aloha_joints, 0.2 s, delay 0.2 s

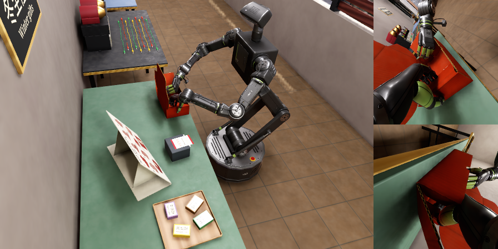R joints 42 41 -63 98 28 -24 -54, 590 -108 47, 92 -3 -38, -3 99 -15, 0, tips 16 39 124, 21 52 126, 5 50 123, -12 47 121, -28 49 110. L joints 53 31 -50 82 82 -66 -58, 551 97 60, 23 -7 -97, -5 100 -8, 50, tips 15 -17 124, 21 -82 125, 4 -82 125, -12 -79 122, -27 -81 109. Torso joints 380. Base. Camera 867 1430 1198, -20 -70 -68, -97 25 3
[0.918, 0.544, -0.866, 1.427, 1.427, -1.159, -1.015, 0.52, 0.015, -0.017, 0.124, 0.021, -0.082, 0.125, 0.004, -0.082, 0.125, -0.012, -0.079, 0.122, -0.027, -0.081, 0.109, 0.739, 0.713, -1.102, 1.712, 0.492, -0.411, -0.938, 0.00, 0.016, 0.039, 0.124, 0.021, 0.052, 0.126, 0.005, 0.050, 0.123, -0.012, 0.047, 0.121, -0.028, 0.049, 0.110, 0.380, 0.000, 0.000, 0.000]

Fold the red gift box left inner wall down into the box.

[0.989, 0.483, -0.955, 1.377, 1.296, -1.221, -0.908, 0.38, 0.015, -0.025, 0.123, 0.021, -0.075, 0.125, 0.004, -0.075, 0.125, -0.012, -0.073, 0.122, -0.027, -0.076, 0.109, 0.725, 0.708, -1.099, 1.705, 0.474, -0.409, -0.937, 0.00, 0.019, 0.073, 0.106, 0.018, 0.024, 0.110, 0.005, 0.047, 0.122, -0.011, 0.046, 0.120, -0.028, 0.049, 0.110, 0.379, 0.000, 0.000, 0.000]
